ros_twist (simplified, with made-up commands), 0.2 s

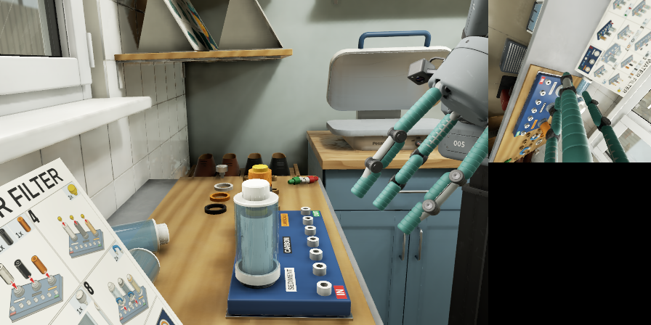R 616 171 1043, 54 -29 -79, 71 66 24, 58. Base. Camera 982 476 1207, -48 -84 -24, -86 50 -3

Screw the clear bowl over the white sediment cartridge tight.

twist: {linear: {x: 0.111, y: -0.244, z: 0.052}, angular: {x: 0.60, y: 0.70, z: -0.65}}
gripper: {position: 0.058}
cmd_vel: {linear: {x: 0.000, y: 0.000}, angular: {z: 0.00}}
